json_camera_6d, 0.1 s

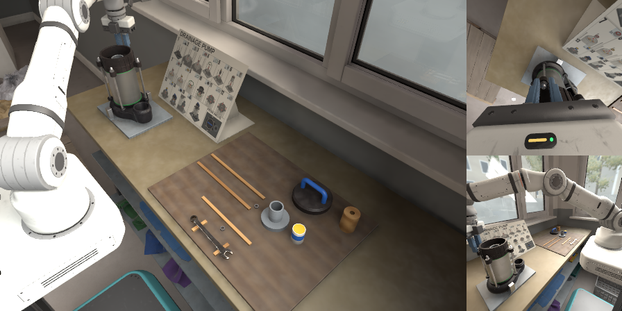R -422 -416 1288, 0 73 69, 97 16 -18, 18. Base. Camera 809, -1 -73 -68
{"arm": {"position": [-0.422, -0.416, 1.288], "rotation": [0.245, -0.666, 0.705, 0.970, 0.165, -0.181], "gripper": 0.018}, "base": [0.000, 0.000, 0.000]}

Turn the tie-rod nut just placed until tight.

{"arm": {"position": [-0.425, -0.416, 1.288], "rotation": [-0.219, -0.671, 0.708, 0.976, -0.151, 0.158], "gripper": 0.029}, "base": [0.000, 0.000, 0.000]}
